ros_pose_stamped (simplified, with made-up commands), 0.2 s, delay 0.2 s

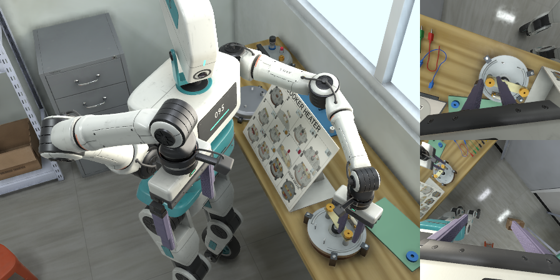R 326 -389 550, 0 0 -100, 0 -100 0, 128. L 568 35 98, 0 0 -100, -98 20 0, 39. Base. Camera 674 -769 1299, -41 56 -72, 84 54 -6
right_pose: {position: {x: 0.3261, y: -0.3892, z: 0.5501}, orientation: {x: 1.000, y: 0.001, z: 0.000, w: 0.000}}
right_gripper: {position: 0.1280}
left_pose: {position: {x: 0.5682, y: 0.0354, z: 0.0980}, orientation: {x: 0.634, y: -0.773, z: -0.001, w: 0.001}}
left_gripper: {position: 0.0386}
base: {forward: 0.0000, left: 0.0000, turn_left: 0.000}

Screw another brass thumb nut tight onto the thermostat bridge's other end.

right_pose: {position: {x: 0.3261, y: -0.3896, z: 0.5498}, orientation: {x: 1.000, y: 0.000, z: 0.000, w: 0.000}}
left_pose: {position: {x: 0.5681, y: 0.0352, z: 0.0983}, orientation: {x: 0.804, y: -0.594, z: -0.001, w: 0.001}}
